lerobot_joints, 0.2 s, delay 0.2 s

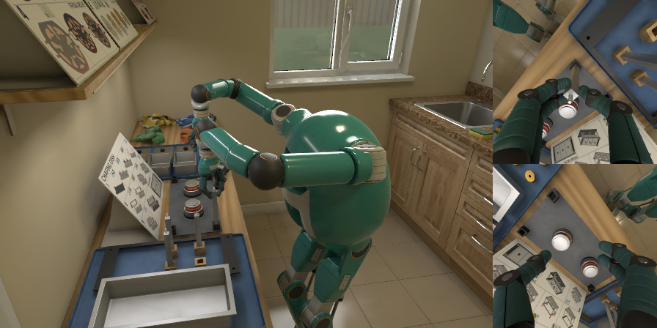R joints 76 96 -45 122 -72 97 102, 359 -337 204, 1 0 -100, -59 81 0, 71, tips 0 -45 145, 12 43 147, -12 43 147. L joints 106 26 -70 87 -81 93 111, 414 -69 159, -4 -2 -100, 88 46 -5, 9, tips 0 13 145, 12 -14 146, -12 -12 146. Torso joints 471. Base. Camera 724 942 775, -36 -83 -43, -92 40 -1
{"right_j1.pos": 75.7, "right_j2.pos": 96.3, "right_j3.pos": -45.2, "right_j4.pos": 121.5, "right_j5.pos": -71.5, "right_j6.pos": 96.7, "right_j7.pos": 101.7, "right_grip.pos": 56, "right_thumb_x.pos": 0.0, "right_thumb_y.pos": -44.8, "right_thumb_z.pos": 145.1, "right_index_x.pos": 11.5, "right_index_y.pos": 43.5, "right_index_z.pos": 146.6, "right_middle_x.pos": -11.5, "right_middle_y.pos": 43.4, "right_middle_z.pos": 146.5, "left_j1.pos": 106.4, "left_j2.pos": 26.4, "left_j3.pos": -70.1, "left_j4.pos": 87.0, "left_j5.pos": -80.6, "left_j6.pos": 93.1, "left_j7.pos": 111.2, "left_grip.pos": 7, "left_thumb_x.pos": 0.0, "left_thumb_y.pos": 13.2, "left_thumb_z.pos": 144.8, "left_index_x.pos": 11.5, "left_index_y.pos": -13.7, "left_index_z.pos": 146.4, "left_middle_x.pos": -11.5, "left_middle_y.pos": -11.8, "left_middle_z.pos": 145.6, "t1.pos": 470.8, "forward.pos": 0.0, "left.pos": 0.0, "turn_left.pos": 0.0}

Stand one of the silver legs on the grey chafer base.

{"right_j1.pos": 75.7, "right_j2.pos": 96.3, "right_j3.pos": -45.2, "right_j4.pos": 121.5, "right_j5.pos": -71.5, "right_j6.pos": 96.7, "right_j7.pos": 101.7, "right_grip.pos": 57, "right_thumb_x.pos": 0.0, "right_thumb_y.pos": -45.0, "right_thumb_z.pos": 145.1, "right_index_x.pos": 11.5, "right_index_y.pos": 43.8, "right_index_z.pos": 146.7, "right_middle_x.pos": -11.5, "right_middle_y.pos": 43.7, "right_middle_z.pos": 146.5, "left_j1.pos": 105.3, "left_j2.pos": 26.4, "left_j3.pos": -70.5, "left_j4.pos": 86.8, "left_j5.pos": -81.0, "left_j6.pos": 92.3, "left_j7.pos": 110.6, "left_grip.pos": 0, "left_thumb_x.pos": 0.0, "left_thumb_y.pos": 4.4, "left_thumb_z.pos": 140.8, "left_index_x.pos": 11.5, "left_index_y.pos": -3.9, "left_index_z.pos": 142.6, "left_middle_x.pos": -11.5, "left_middle_y.pos": -6.2, "left_middle_z.pos": 143.6, "t1.pos": 470.8, "forward.pos": 0.0, "left.pos": 0.0, "turn_left.pos": 0.0}
